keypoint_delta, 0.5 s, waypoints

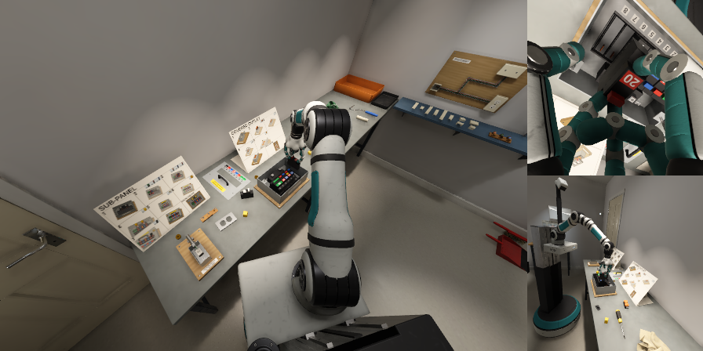R 166 714 727, 0 100 -1, -88 -1 -47, 49, tips 0 -61 147, 41 -13 148, -12 -17 93, -9 12 150, -14 -5 149. Base. Camera 921, 0 77 64, 100 0 0

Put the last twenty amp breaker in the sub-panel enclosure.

R507516505487500495513501509t500499500i488504497m500500500r505496497l506500497
